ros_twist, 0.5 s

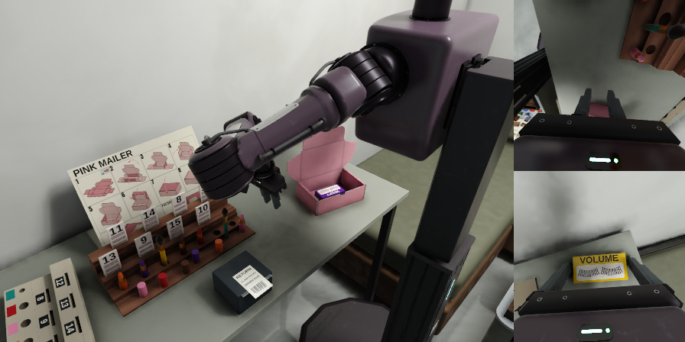R 682 -304 799, 48 -13 -87, -27 -96 0, 110. L 316 194 933, -1 -26 -96, 100 -2 -1, 29. Base. Camera -259 828 1606, 59 -59 -55, -71 -70 -1

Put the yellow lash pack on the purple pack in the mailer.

right_twist: {linear: {x: 0.000, y: -0.001, z: -0.002}, angular: {x: 0.00, y: -0.01, z: 0.00}}
right_gripper: {position: 0.106}
left_twist: {linear: {x: 0.000, y: 0.000, z: 0.000}, angular: {x: 0.00, y: 0.00, z: 0.00}}
left_gripper: {position: 0.029}
cmd_vel: {linear: {x: 0.000, y: 0.000}, angular: {z: 0.000}}
